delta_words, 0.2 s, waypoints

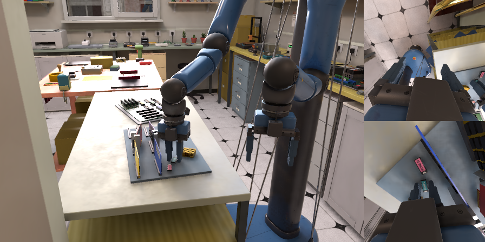R -24 451 827, 1 100 0, -97 1 24, 24. L 228 363 660, -1 100 -1, -98 -1 22, 94. Base. Camera 477, 0 37 93, 100 0 0

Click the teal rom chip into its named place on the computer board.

R right 0 close 24 B500500500
